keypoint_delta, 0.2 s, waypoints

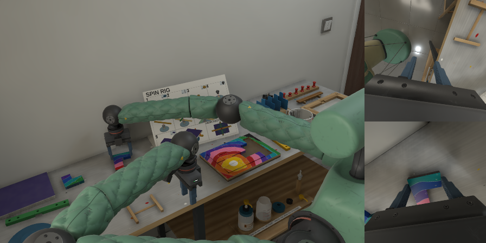R -346 868 1240, 1 100 0, 96 -1 29, 78. L -35 777 843, 0 100 0, -51 0 86, 45. Base. Camera 889, -4 50 87, 100 7 0

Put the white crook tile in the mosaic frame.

R501484501508499503489499497 L500500500503500496498500504 B500500500
